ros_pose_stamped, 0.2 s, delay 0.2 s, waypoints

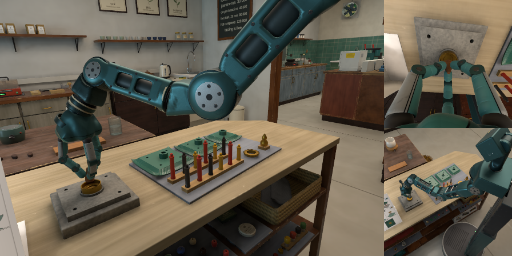R 616 72 95, -1 0 -100, -79 -61 1, 11, tips 0 -13 152, 13 7 152, -12 7 153. Base. Camera 164 429 360, 40 -87 -30, -91 -40 -4
pose: {position: {x: 0.6159, y: 0.0723, z: 0.0953}, orientation: {x: 0.898, y: -0.440, z: -0.003, w: 0.002}}
gripper: {position: 0.0109}
thumb: {thumb_x: 0.0000, thumb_y: -0.0128, thumb_z: 0.1521}
index: {index_x: 0.0126, index_y: 0.0073, index_z: 0.1525}
middle: {middle_x: -0.0121, middle_y: 0.0070, middle_z: 0.1526}
base: {forward: 0.0000, left: 0.0000, turn_left: 0.000}

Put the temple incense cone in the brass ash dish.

pose: {position: {x: 0.6155, y: 0.0713, z: 0.0847}, orientation: {x: 0.895, y: -0.446, z: 0.002, w: 0.001}}
gripper: {position: 0.0000}
thumb: {thumb_x: 0.0000, thumb_y: -0.0044, thumb_z: 0.1483}
index: {index_x: 0.0013, index_y: 0.0007, index_z: 0.1463}
middle: {middle_x: 0.0003, middle_y: 0.0003, middle_z: 0.1459}
base: {forward: -0.0002, left: 0.0000, turn_left: 0.000}
